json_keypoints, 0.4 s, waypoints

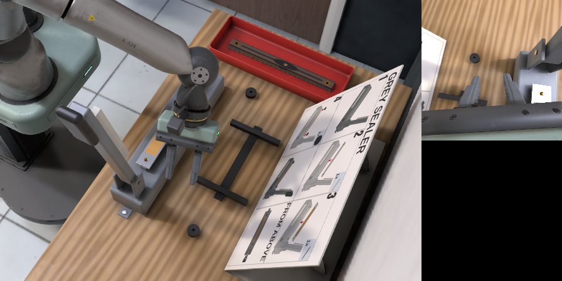R 564 -113 96, 13 -55 -83, -97 -23 0, 38. Camera 838 -514 1097, -23 43 -87, 88 47 0
{"arm": {"points": [548.6, -46.9, 195.4, 591.9, -106.4, 96.2, 535.5, -119.6, 96.5]}}

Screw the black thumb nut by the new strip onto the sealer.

{"arm": {"points": [592.0, -105.1, 156.2, 644.5, -154.4, 55.9, 591.1, -177.1, 55.9]}}
